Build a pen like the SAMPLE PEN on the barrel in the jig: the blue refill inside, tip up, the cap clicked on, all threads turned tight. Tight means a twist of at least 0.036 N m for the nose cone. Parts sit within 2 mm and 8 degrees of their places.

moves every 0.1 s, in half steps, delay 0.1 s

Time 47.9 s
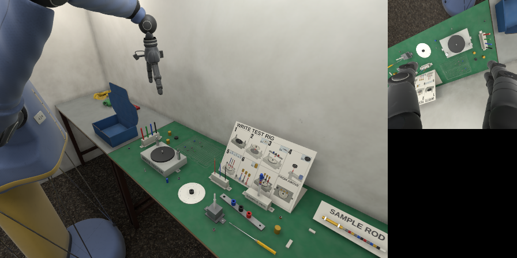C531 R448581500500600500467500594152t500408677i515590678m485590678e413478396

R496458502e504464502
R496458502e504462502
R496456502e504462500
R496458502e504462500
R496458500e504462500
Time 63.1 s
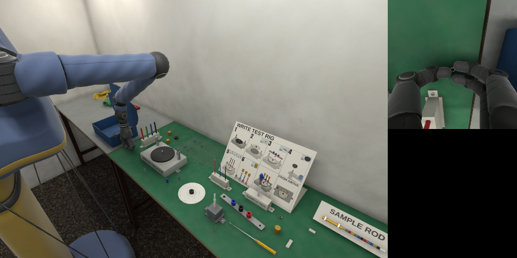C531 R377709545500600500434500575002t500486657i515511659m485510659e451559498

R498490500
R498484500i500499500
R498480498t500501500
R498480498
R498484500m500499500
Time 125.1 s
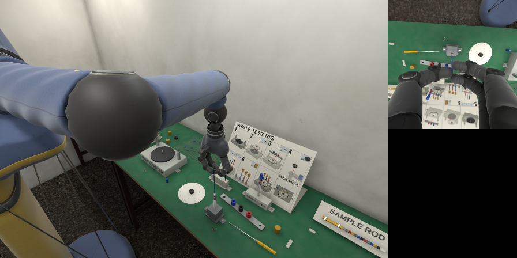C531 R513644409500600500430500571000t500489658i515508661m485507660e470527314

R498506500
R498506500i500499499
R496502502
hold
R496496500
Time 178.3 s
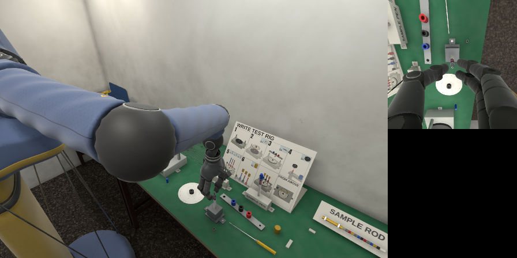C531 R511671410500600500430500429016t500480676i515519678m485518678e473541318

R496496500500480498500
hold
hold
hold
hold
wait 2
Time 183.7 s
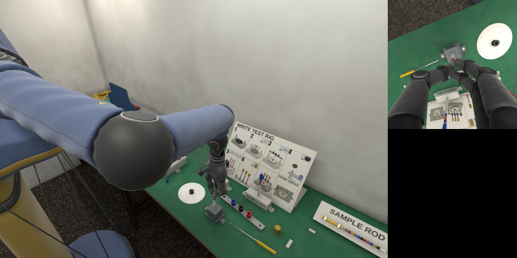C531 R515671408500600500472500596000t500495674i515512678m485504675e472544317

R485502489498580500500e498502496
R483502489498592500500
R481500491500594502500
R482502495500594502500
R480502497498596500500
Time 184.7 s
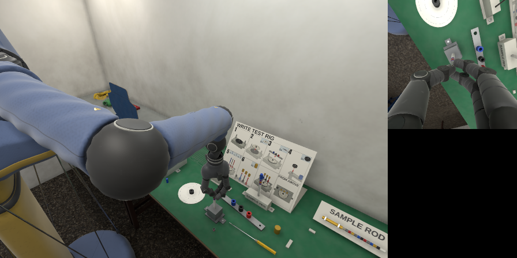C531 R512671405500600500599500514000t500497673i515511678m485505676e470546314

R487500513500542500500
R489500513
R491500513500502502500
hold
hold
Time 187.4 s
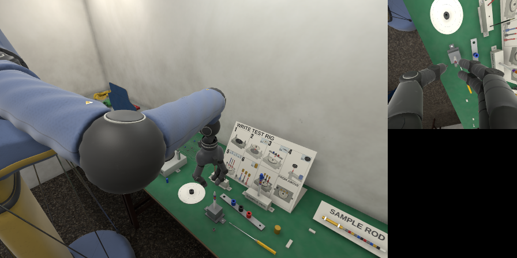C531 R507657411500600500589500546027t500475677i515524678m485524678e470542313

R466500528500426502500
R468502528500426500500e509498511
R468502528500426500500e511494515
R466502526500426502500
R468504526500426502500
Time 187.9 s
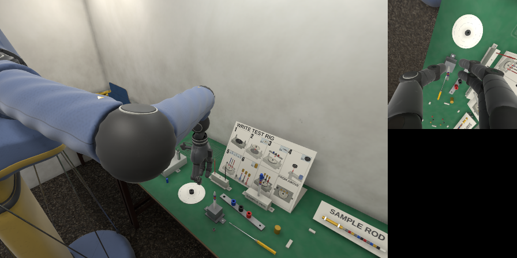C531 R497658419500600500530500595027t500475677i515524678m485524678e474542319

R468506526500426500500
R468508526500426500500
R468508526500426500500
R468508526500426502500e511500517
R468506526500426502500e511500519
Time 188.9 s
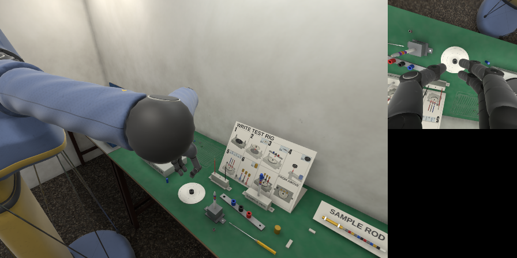C531 R481664434501600500409501542027t500475677i515524678m485524678e482543332

R468510526500426502500
R468510526500426502500
R470510526502426500500e509504521
R470510526502426500500e510504523
R470510524500426500500e512502525
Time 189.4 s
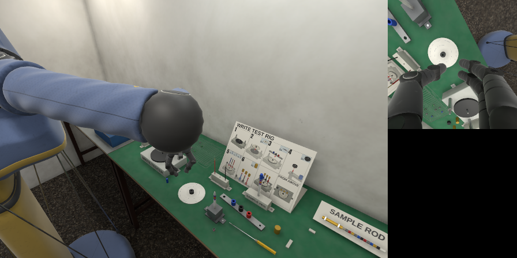C531 R474667440500600500402500479027t500475677i515524678m485524678e485545339

R470510524500426500500
R470510526500426500500
R470510526500426500500
R468512526500426500500
R470514524502426502500e508504528
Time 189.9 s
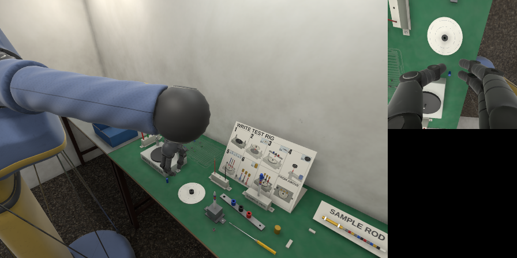C531 R466671448500600500446500416027t500475677i515524678m485524678e489547351

R470514524502426502500
R470514524500426500500
R470516524500426500500
R472516524500426500500
R472518524502426500500e506508532
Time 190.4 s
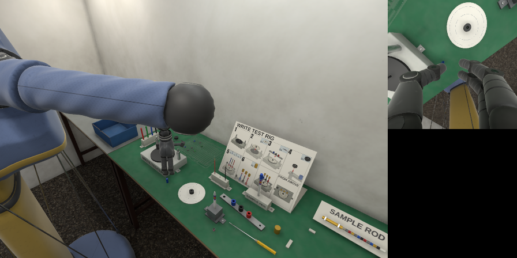C531 R459676453500600500507500400027t500475677i515524678m485524678e492549359

R472520524502426500500e506506534
R471524522500426500500
R473528520500426500500
R479534515500434500500
R485536511500446502500
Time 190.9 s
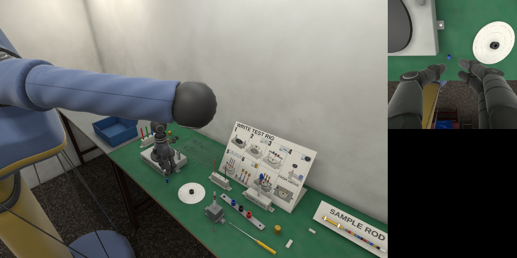C531 R452685460500600500574500433027t500475677i515524678m485524678e494553373

R490528505500462502500e501512508
R496518500502480500500
R498506500
R496500500
R496498500500500500500
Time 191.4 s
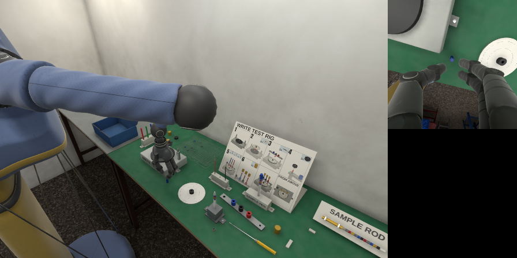C531 R451689461500600500585500448027t500475677i515524678m485524678e494555374

hold
hold
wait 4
R496510500
R496522500
R496532500
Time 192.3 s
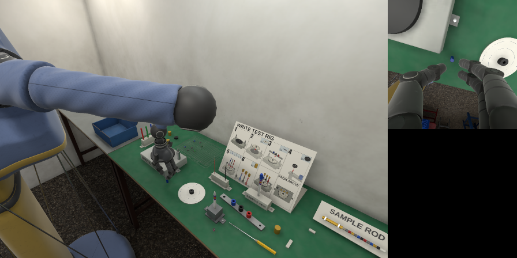C531 R451692460499600500585501448027t500475677i515524678m485524678e494556374

R496538500
R496540500
R498534500
R498524498
R496514500
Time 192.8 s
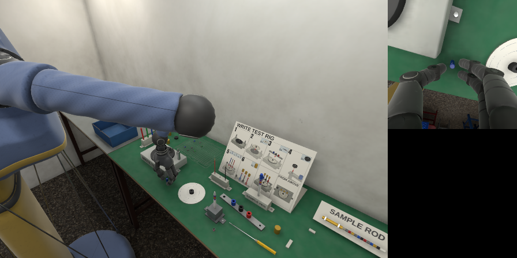C531 R451703460499600500585500448027t500475677i515524678m485524678e493564376

R496504502
hold
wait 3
R498498498
Rt500504500i500496500m500496500
Rt500505500i500495500m500495500
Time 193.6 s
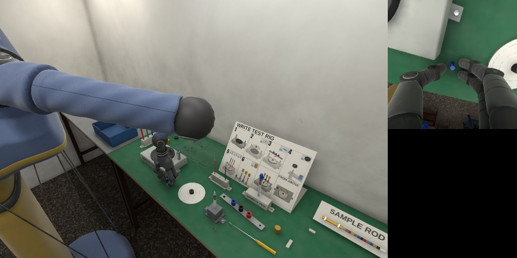C531 R451703460499600500585501448027t500475677i515524678m485524678e493564376

Rm500495500
Rt500505500i500495500m500495500
Rt500505500i500495500m500495500
Rt500505500i500495500m500495500
Rt500505500i500495500m500495500
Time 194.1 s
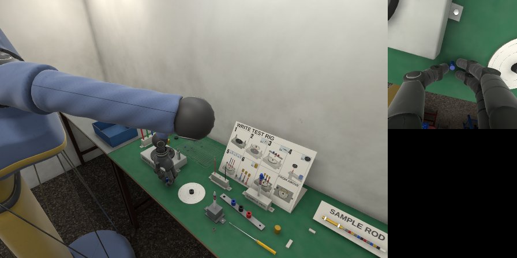C531 R450703460499600500585501448012t500482676i515517678m485517678e493564376

Rt500505500i500495500m500495500
Rt500505500i500495500m500495500
Rt500499500i500500499m500495500
Rt500499500m500495500
Rt500504498i500496498m500499499
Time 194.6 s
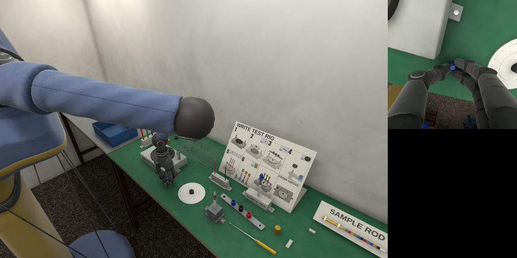C531 R450703460499600500585501448003t500486677i515513679m485510678e493564376

Ri500496499m500500499
Ri500496500
hold
Ri500495499
hold
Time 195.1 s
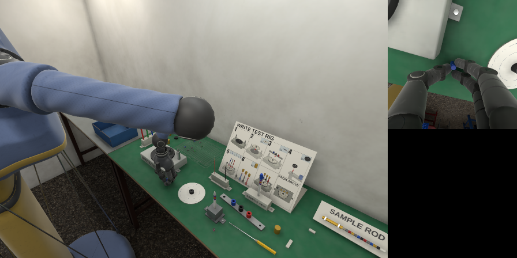C531 R451703460499600500585501448002t500487676i515514679m485509677e493564376

hold
R498494500
R498490500
R496488500
R496486500
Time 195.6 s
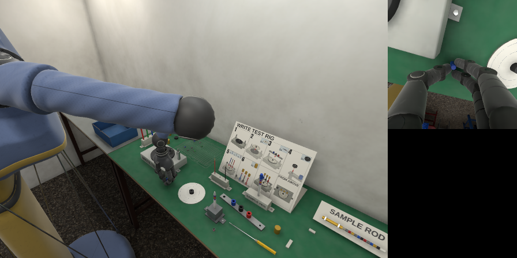C531 R451702460499600500585501448002t500487676i515514679m485509677e493564376

R498482500e502484498
R498480500e502484498
R498482502
R498486500
R498490500
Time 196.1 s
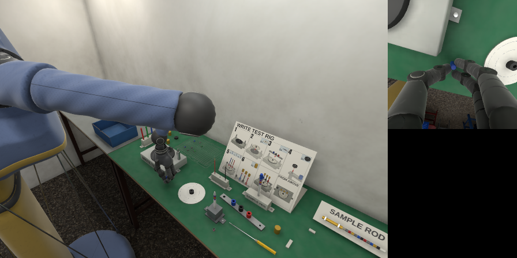C531 R450698460499600500585501448002t500487676i515514679m485509677e494560375

hold
hold
R498484500
R500468500500502500500
R504448496500506500500
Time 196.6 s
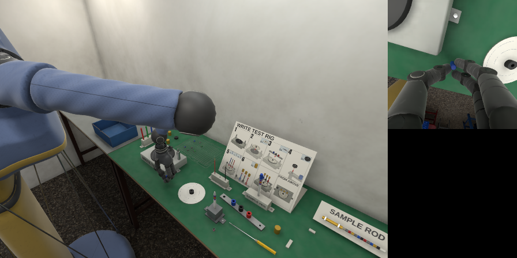C531 R451696460499600500585501448002t500487676i515514679m485509677e494558374

R509434489500514500500
R521422481498536500500
R534418472498556500500e492450438
R544426465498566500500e487454431
R549438461498572500500e483464425
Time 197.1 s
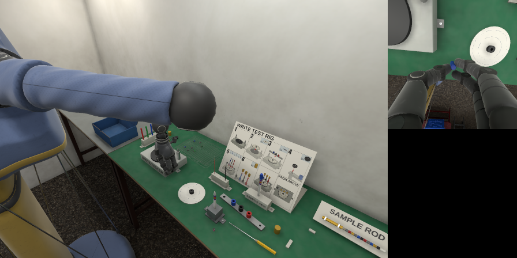C531 R456679456499600501569501427002t500487676i515514679m485509677e493549364

R553448456498574500500e479474421
R559454454498574498500e477478421
R561462452498574498500e475482424
R561466450498572500500e473484428
R563470448498572498500
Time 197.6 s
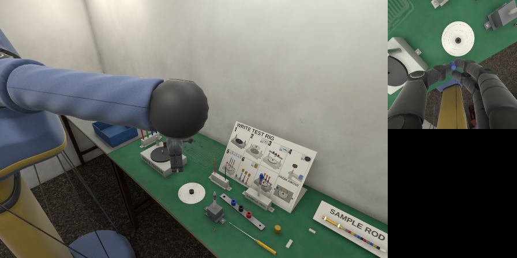C531 R472665443499600501505501400002t500487676i515514679m485509677e487541344

R563474448498572498500t500502500i500495498
R565476447498572498500
R565478447498572498500e472492450
R565478447500574498500e472492450
R565480447500574498500e473496454
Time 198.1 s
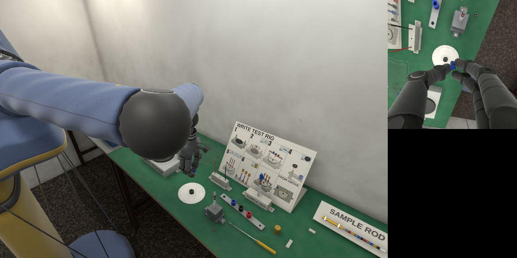C531 R492658427500600500434500425002t500487677i515513679m485509677e477538324

R561482448498568500500
R559482452498564500500
R549486459498552498500
R538494467500536498500
R523506480500524498500
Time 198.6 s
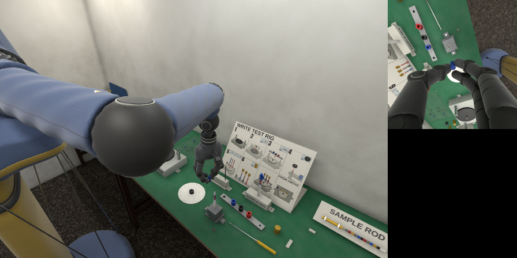C531 R509655414499600500403499474002t500487677i515513679m485509677e472539316

R509516489498516498500
R502518496498508498500
R498514500500504498500
R498506502
hold
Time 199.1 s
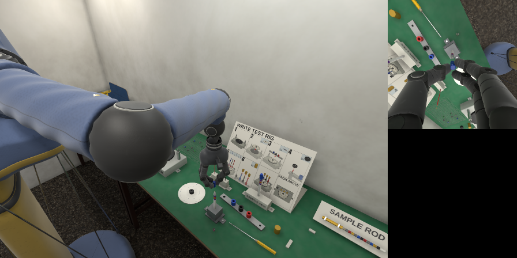C531 R512659412500600500401500485002t500487677i515513679m485509677e472540317

hold
hold
R496496500
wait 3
R496500496500484500500
R495502492500466500500
R495506492500460500500e498496496
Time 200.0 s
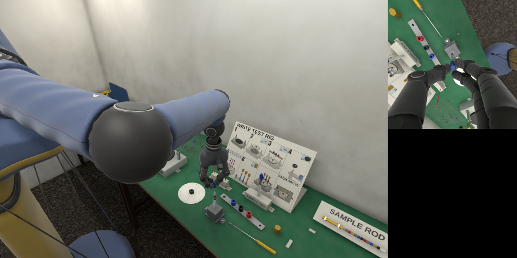C531 R512659411500600500402500480002t500487677i515513679m485509677e472540316

R495510492500462500500
R496510498500476500500
R496512500
R498512500
R498512498
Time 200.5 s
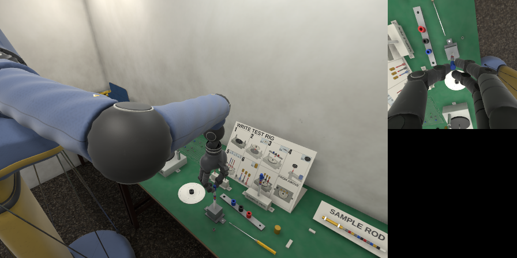C531 R511663410500600500411500455002t500487677i515513679m485509677e472540316

R496508500
R496506500
R498506500
R498506502
R496504502
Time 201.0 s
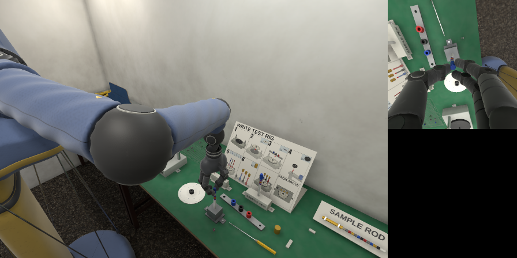C531 R511666410500600500410500455002t500487677i515513679m485509677e473541317

R496504500
R498504500
R498502500
hold
hold
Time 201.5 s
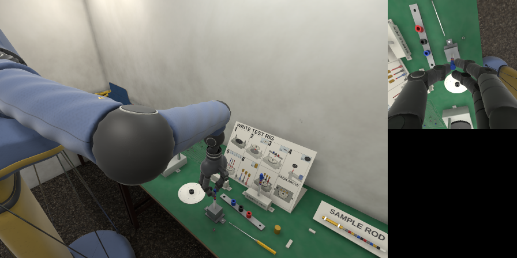C531 R511668410500600500410500455002t500487677i515513679m485509677e473542317

hold
R496496500500492500500
R496496500500484500500
R496498500500482500500
R496498500500486500500
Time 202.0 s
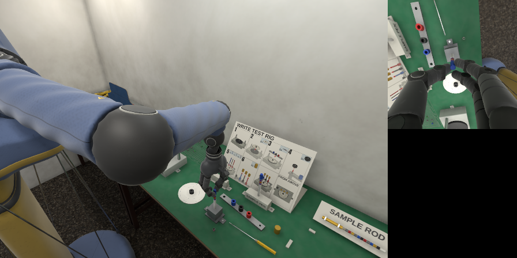C531 R511668410500600500414500449002t500487677i515513678m485509677e473542317

R496496500
R496496500500498498500
hold
R496496500500500500500
hold
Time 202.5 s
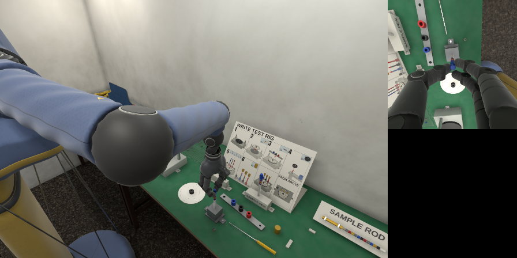C531 R511668410500600500417500444002t500487677i515513678m485509677e473542317

Rt500502499i500498499
Rt500501500i500499500
Rt500498500i500501500m500502500
Rt500497500i500503500m500503500
Rt500496500i500504500m500505500
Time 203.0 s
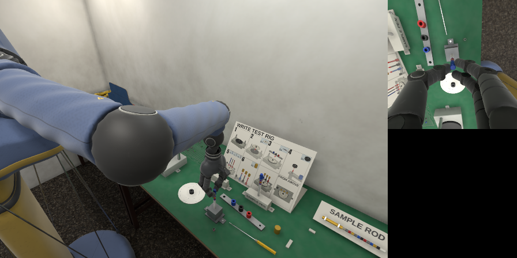C531 R511668410500600500417500444004t500486677i515514679m485510677e473542317

Rt500493500i500507500m500508501
Rt500493500i500505500m500508501
Rt500495499
Rm500504500
hold
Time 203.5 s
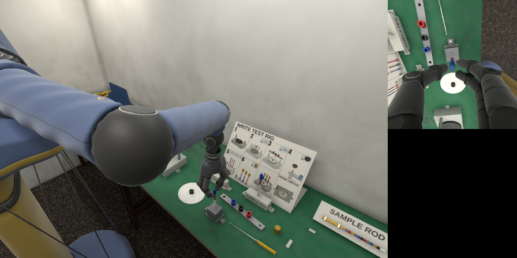C531 R511668410500600500417500444019t500478677i515520679m485519678e473542317

R498492500
R498480500i500500499
R496468500
R496458500
R494458496
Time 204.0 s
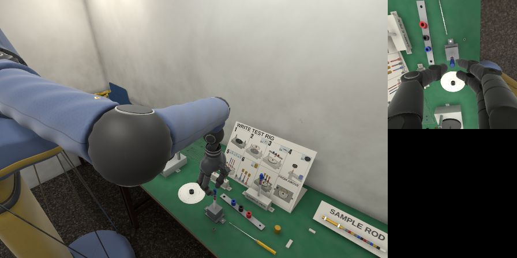C531 R511662410500600500417500445020t500478676i515520678m485520678e472540315

R487468489
R483484483
R483502479
R485514483
R492516495
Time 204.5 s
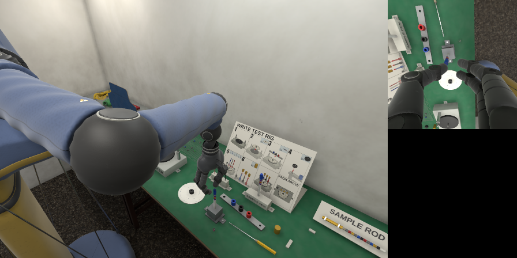C531 R508660405500600500417500445020t500478676i515520678m485520678e468540311

R498514502
R500512504e504496504
R498512502t500500501
R498516500
R498522498
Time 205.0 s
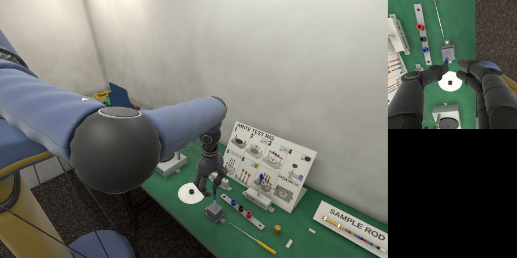C531 R508662406501600501417501445017t500481675i515520678m485520678e469540312

R498526498t500495503
R496528496t500493504
Rt500490505
Rt500488506
Rt500487507
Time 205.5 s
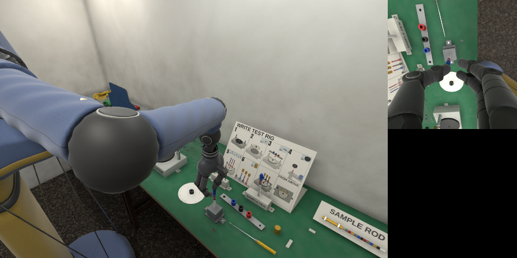C531 R509663406502600501417503445013t500485673i515520678m485520678e469540312

Rt500486507
Rt500484508
Rt500484508
Rt500483507
R494528494t500483507
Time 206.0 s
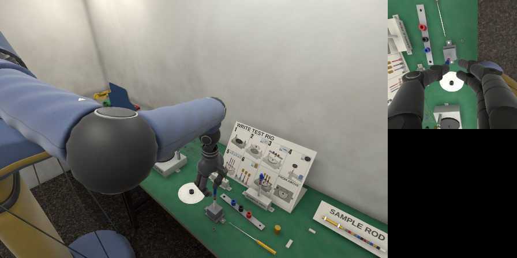C531 R509662406503600502417503445017t500481675i515520678m485520678e468540311

R494526494t500482506i500501500m500501500
R494516496t500481506
R494506496
R496492500t500484505
R500480506
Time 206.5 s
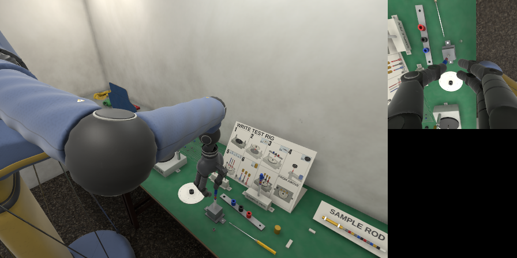C531 R508662405502600501417502445026t500473679i515521678m485521678e468540311

R505478516t500502499
R506486522t500512496
R503508518t500513495
R501524510t500509497
R500532504
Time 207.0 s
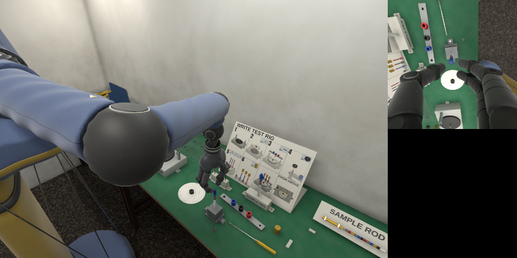C531 R511662410500600500417500445024t500475677i515521678m485521678e472540316

R498532500
R496524498
R498512500
hold
R496498500
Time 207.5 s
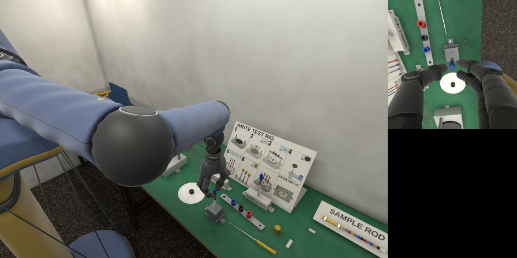C531 R511668410500600500417500445022t500477677i515521678m485521678e473542317

hold
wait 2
Rt500505500i500496500m500495500
hold
Rt500505500i500496500m500495500
Rt500505500i500496500m500495500
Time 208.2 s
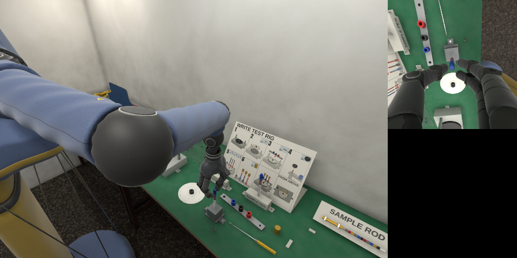C531 R511668410500600500417500444016t500480677i515519678m485518678e473542317

Rt500505500i500496500m500495500
Rt500505500i500496500m500495500
Rt500505500i500496500m500495500
Rt500503500i500495500m500495500
Rt500501500i500499500m500498500
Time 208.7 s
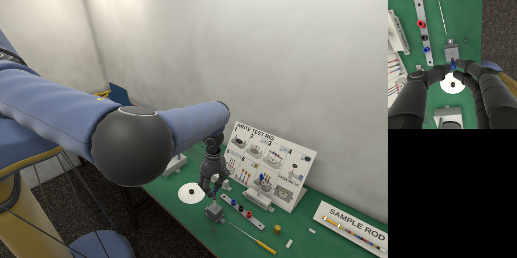C531 R511668410500600500417500445004t500487677i515514678m485511678e473542317

Rt500504498i500498499m500499499
Ri500497499m500499499
Rt500506498i500495498m500498499
hold
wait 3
R496494500
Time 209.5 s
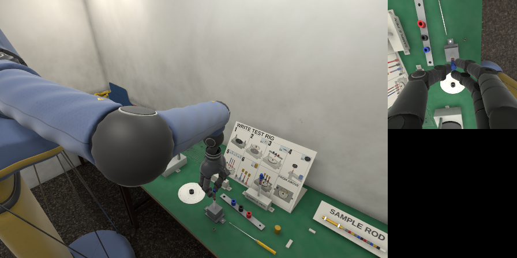C531 R511668410500600500417500445000t500488677i515514678m485507677e473542317

R496492500
R496492500
R498490500
hold
hold
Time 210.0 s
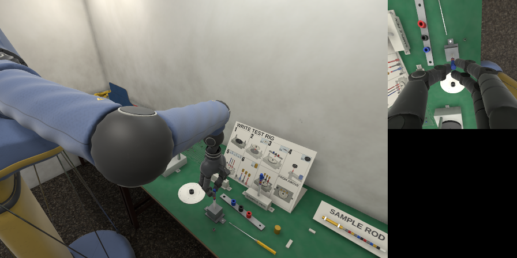C531 R511667410500600500417500445000t500488677i515514678m485507677e472542317

hold
R496498500
R496500500
R496502500
R496504500t500503499i500496499
Rt500501500i500499500
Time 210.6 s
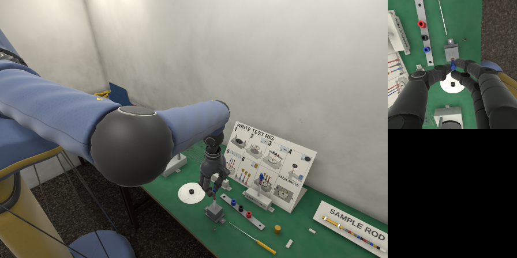C531 R511668410500600500417500445000t500488677i515514678m485507677e472542317

Rt500499500i500501500m500501500
Rt500498500i500502500m500503500
Rt500496500i500504500m500504500
Rt500496500i500505500m500505500
Rt500488500i500509500m500512501
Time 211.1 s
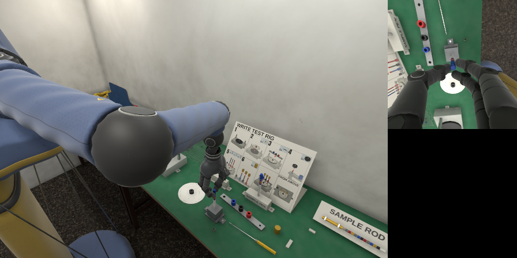C531 R511668410500600500417500445006t500485677i515517678m485510677e472542317

Rt500491499i500506500m500511501
Rt500494499i500503500m500509501
hold
Rm500502500
hold
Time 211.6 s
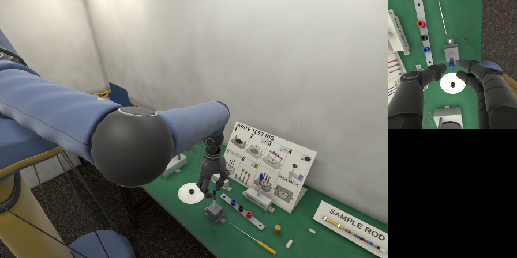C531 R511668410500600500417500445024t500476676i515523678m485522678e472542317

hold
R498482502
R498464502t500496500i500504500m500505500e498486494
R496446500t500487500i500512500m500513500
R494430498t500482500i500517499m500518500
R481432485t500486500i500514500
